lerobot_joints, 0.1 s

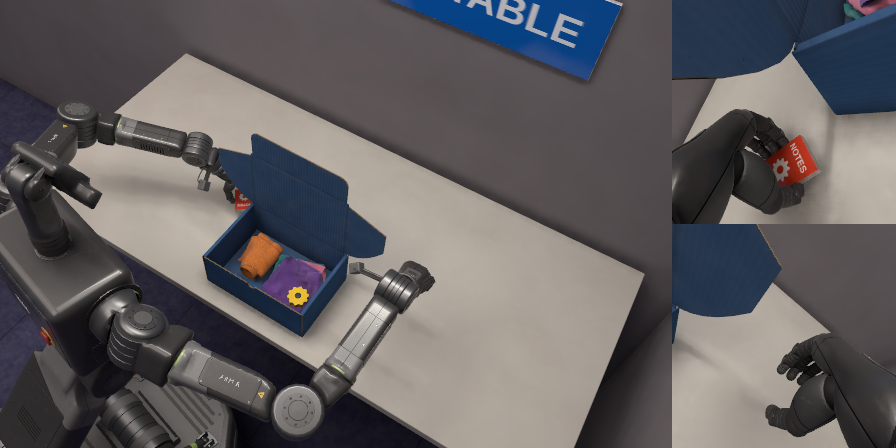R joints 68 68 -55 82 83 -59 -6, 560 -444 976, 6 2 -100, 96 26 7, 40, tips 14 19 124, 21 74 126, 4 74 125, -13 74 122, -27 77 110. L joints 72 41 -86 93 64 -44 16, 536 118 821, 1 0 -100, -75 66 -1, 47, tips 16 -17 124, 21 -79 125, 4 -79 125, -13 -78 122, -28 -76 109. Torso joints 283. Base. Camera -138 -850 2297, 44 40 -81, 71 -70 4
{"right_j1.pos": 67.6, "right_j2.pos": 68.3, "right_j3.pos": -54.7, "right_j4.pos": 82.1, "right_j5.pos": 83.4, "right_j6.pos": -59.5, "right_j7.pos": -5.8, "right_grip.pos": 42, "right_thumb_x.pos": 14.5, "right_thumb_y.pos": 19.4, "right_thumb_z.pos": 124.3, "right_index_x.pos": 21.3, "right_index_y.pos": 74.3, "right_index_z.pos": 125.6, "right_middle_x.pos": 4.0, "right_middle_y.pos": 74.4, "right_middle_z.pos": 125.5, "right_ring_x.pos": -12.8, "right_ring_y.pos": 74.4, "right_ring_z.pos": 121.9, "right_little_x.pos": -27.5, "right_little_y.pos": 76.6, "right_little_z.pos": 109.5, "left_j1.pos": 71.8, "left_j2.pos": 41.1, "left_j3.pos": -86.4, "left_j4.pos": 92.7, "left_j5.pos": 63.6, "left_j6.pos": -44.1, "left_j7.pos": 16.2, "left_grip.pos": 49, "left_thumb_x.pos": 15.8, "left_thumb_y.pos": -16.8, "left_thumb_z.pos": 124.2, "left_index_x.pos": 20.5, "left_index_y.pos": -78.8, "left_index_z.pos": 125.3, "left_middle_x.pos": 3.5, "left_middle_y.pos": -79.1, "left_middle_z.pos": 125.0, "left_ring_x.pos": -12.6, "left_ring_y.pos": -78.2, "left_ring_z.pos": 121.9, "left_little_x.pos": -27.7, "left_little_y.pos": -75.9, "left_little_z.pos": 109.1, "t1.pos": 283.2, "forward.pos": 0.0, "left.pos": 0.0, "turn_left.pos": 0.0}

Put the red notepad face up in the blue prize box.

{"right_j1.pos": 67.6, "right_j2.pos": 68.3, "right_j3.pos": -54.7, "right_j4.pos": 82.1, "right_j5.pos": 83.4, "right_j6.pos": -59.5, "right_j7.pos": -5.8, "right_grip.pos": 42, "right_thumb_x.pos": 14.7, "right_thumb_y.pos": 19.8, "right_thumb_z.pos": 124.3, "right_index_x.pos": 21.2, "right_index_y.pos": 73.7, "right_index_z.pos": 125.6, "right_middle_x.pos": 4.0, "right_middle_y.pos": 74.0, "right_middle_z.pos": 125.5, "right_ring_x.pos": -12.8, "right_ring_y.pos": 74.0, "right_ring_z.pos": 121.9, "right_little_x.pos": -27.4, "right_little_y.pos": 75.9, "right_little_z.pos": 109.5, "left_j1.pos": 73.0, "left_j2.pos": 42.8, "left_j3.pos": -85.7, "left_j4.pos": 94.9, "left_j5.pos": 64.8, "left_j6.pos": -45.5, "left_j7.pos": 16.0, "left_grip.pos": 34, "left_thumb_x.pos": 15.8, "left_thumb_y.pos": -33.6, "left_thumb_z.pos": 121.2, "left_index_x.pos": 20.2, "left_index_y.pos": -68.1, "left_index_z.pos": 124.1, "left_middle_x.pos": 3.7, "left_middle_y.pos": -74.6, "left_middle_z.pos": 124.1, "left_ring_x.pos": -12.3, "left_ring_y.pos": -75.9, "left_ring_z.pos": 121.4, "left_little_x.pos": -27.6, "left_little_y.pos": -75.8, "left_little_z.pos": 109.1, "t1.pos": 283.3, "forward.pos": 0.0, "left.pos": 0.2, "turn_left.pos": 0.0}
